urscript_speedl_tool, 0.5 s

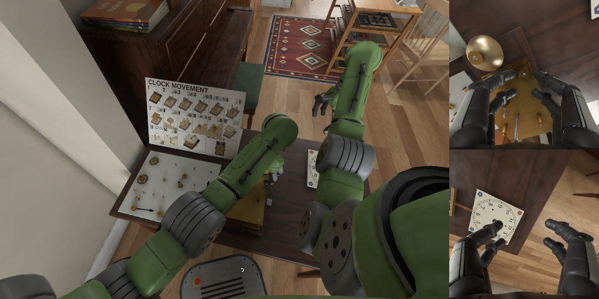R 381 553 510, 0 100 0, -21 0 98, 69, tips 18 -43 146, 18 43 147, -18 43 147, -18 -43 147. L 141 642 331, 0 100 0, 78 0 -62, 28, tips 19 22 146, 18 -22 147, -18 -21 147, -18 22 146. Base. Camera 757, 0 82 57, 100 0 0

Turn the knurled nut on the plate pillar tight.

speedl(in_tool([0.000, 0.000, 0.000, 0.00, 0.00, 0.00]), a=5) # right
rq_move(114) # right
set_thumb([0.000, 0.000, 0.000]) # right
set_index([0.000, 0.000, 0.000]) # right
set_middle([0.000, 0.000, 0.000]) # right
set_ring([0.000, 0.000, 0.000]) # right
speedl(in_tool([-0.001, 0.002, 0.003, 0.00, 0.00, -0.03]), a=5) # left
rq_move(218) # left
set_thumb([0.000, -0.009, 0.000]) # left
set_index([0.000, 0.009, 0.001]) # left
set_middle([0.000, 0.010, 0.001]) # left
set_ring([0.000, -0.009, 0.000]) # left
set_base([0.000, 0.000, 0.000])
